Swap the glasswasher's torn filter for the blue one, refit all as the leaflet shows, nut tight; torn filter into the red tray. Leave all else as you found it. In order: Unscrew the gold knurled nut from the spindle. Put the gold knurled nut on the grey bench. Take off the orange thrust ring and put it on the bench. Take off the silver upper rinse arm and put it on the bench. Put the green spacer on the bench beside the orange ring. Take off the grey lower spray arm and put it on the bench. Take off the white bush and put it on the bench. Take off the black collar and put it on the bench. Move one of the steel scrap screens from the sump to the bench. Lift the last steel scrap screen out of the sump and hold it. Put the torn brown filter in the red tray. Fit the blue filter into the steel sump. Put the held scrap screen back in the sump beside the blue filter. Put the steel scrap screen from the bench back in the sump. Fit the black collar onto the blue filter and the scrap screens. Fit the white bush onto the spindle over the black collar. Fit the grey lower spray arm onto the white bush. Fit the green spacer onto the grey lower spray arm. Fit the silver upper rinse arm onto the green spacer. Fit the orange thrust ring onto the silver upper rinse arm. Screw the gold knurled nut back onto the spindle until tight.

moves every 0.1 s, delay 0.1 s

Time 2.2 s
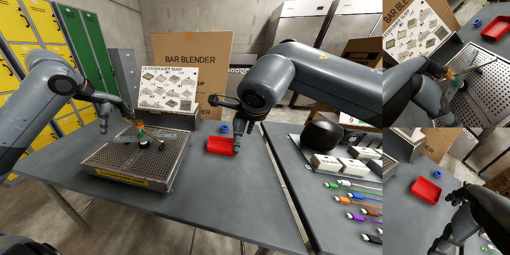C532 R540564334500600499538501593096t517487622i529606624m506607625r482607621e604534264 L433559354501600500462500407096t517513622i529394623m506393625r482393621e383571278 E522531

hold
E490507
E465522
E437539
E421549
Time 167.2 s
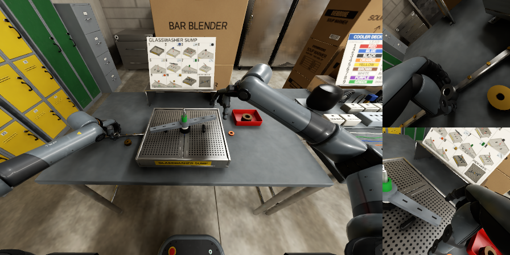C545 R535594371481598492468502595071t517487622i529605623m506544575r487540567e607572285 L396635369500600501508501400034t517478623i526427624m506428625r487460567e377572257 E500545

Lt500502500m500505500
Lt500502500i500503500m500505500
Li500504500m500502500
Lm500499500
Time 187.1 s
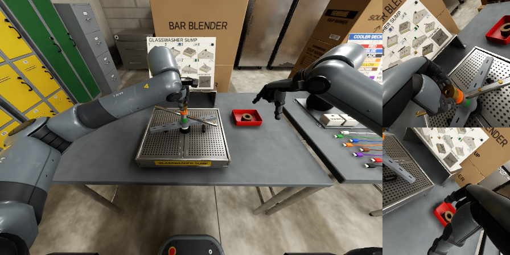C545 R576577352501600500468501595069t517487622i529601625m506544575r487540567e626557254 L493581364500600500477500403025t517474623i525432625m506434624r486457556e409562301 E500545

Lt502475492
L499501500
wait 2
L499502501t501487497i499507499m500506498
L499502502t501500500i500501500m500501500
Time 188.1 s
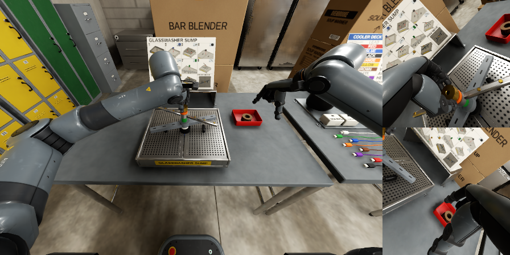C545 R576577352501600500468501595069t517487622i529601625m506544575r487540567e626557254 L493583365500600500477500403030t518479624i526431625m506433624r486457556e409564301 E500545

L500500503t499506500i501492500m500490500r500501504
L500500505t499511499i501488500m500486500r500501505
L495501513t499511499i501491500m500489500r500501505
L491502520t499509499r500501505
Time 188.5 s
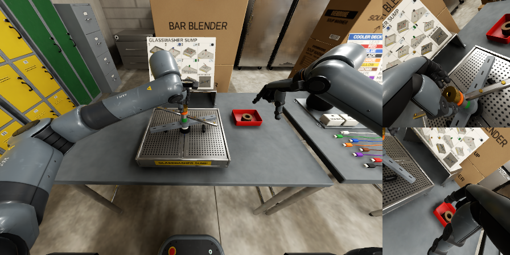C545 R576577352501600500468501595069t517487622i529601625m506544575r487540567e626557254 L493584367500600500477500403049t517487624i526421625m506422625r487458560e410563301 E500545

L495502521t499503500r500501505
L503501519i500499500r500501504
L511500515t501496500r500501503
L516500510t503493501
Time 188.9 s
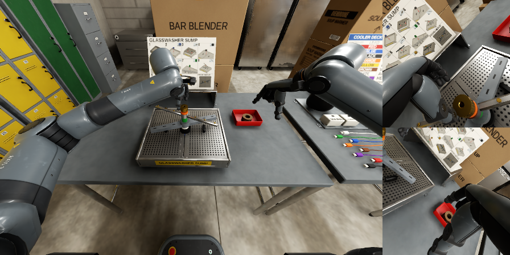C545 R576577352501600500468501595069t517487622i529601625m506544575r487540567e626557255 L492584375500600500477500403062t513497623i527418625m506418625r487459566e412563303 E500545

L520500502t506492501
L521500493t509492501
R503500498 L518501484t512496501
L512502478t512504501
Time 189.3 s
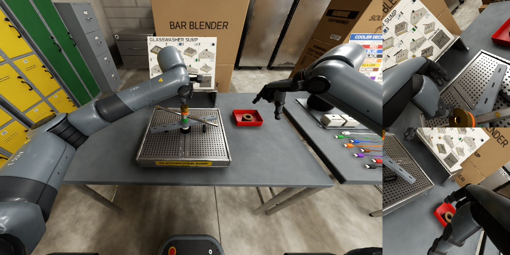C546 R576577351501600499468501595069t517487622i529601625m506544575r487540567e627557254 L498584376500600500476500403044t511479622i527418625m506418625r487460567e418562304 E500545

L500503478t509512502
R498498499 L487503483t503516501e484502492
R496499501 L479502493t499514501e482499491
R496500502500500500500 L478501502t498511500
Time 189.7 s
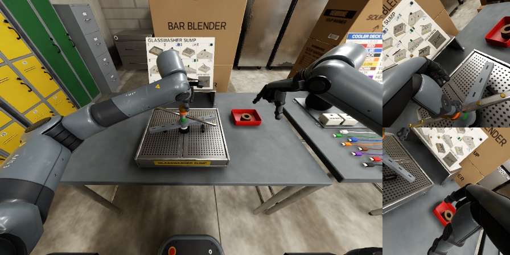C545 R576577352501600500468501595069t517487622i529601625m506544575r487540567e626557255 L496584369500600501476501403052t526487624i527418625m506418625r487460567e414564304 E500545

L482501511t492505500
L489501516t491498500
L499500517t491493500
R501500501 L509500516t495489500
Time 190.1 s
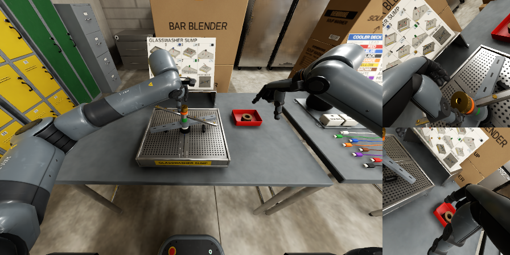C545 R576577352501600500468500595069t517487622i529601625m506544575r487540567e626557255 L491585374500600500477500403066t518501623i527418625m506418625r487460567e411563302 E500545

R502501500 L516500510t499487500
L521500502t504487500
R503500499 L521500493t508489501
L519501485t510494501
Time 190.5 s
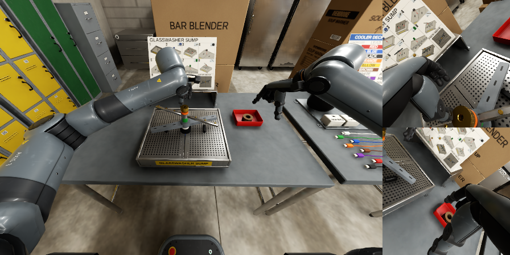C546 R576577352501600500468501595069t517487622i529601625m506544575r487540567e627557254 L496584377500600500476500403050t508484622i527418625m506418625r487460567e417562304 E500545

R503500498 L511502479500500500500t510503502
L499503478t509511502
R498498498 L486503484t505516502
R495498500 L479502492t500517501
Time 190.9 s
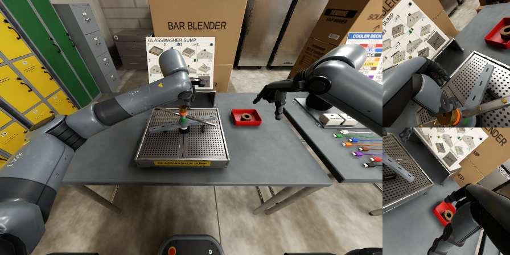C545 R576578352500600500468500595069t517487622i529601625m506544575r487540567e625557254 L498584370500600500476500403042t523477623i527418625m506418625r487460567e415563304 E500545

R495499501 L477502502500499500500t496515500
R497500502 L479502511t490511500
L487501516t489501500
L497500519t491495500
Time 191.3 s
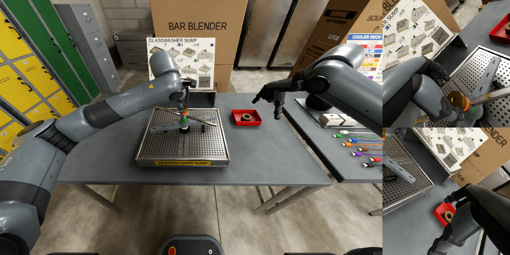C545 R576577352501600500468500595069t517487622i529601625m506544575r487540567e626557255 L491585372500600500477500403065t522500623i527418625m506418625r487460567e411564302 E500545

R501501501 L509500516t495491500
R503501499 L517500510t499490500
R503500498 L520500501t503489501e513497507
L521500492t507490501e509496505
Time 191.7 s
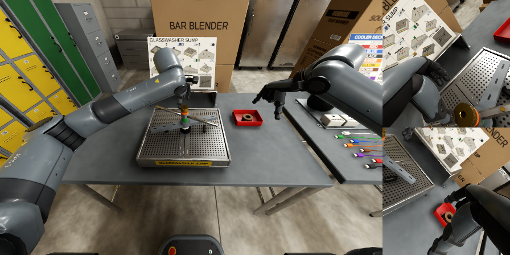C545 R576577352501600500468501595069t517487622i529601625m506544575r487540567e627557254 L495585377500600500476500403058t508493622i527418625m506418625r487460567e416563304 E500545

R503500499 L518501484t510495501e504499502
L512502479500500500500t510503501e498505498
L500503478t509512502e491505495
R498498498 L488503482t506518502
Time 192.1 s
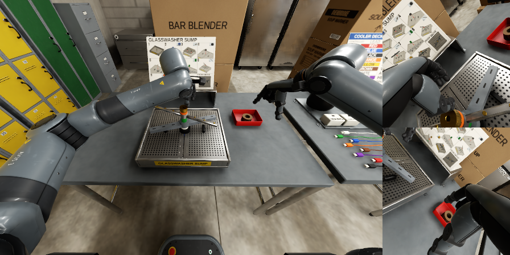C546 R577578351501600499468501595069t517487622i529601625m506544575r487540567e625557254 L499584372500600500475500403038t518473622i527418625m506418625r487460567e416563304 E500545

L478503492t501519501
R495499501 L476502500t497516500
R496500502 L482501503t491510500
Lt491502500
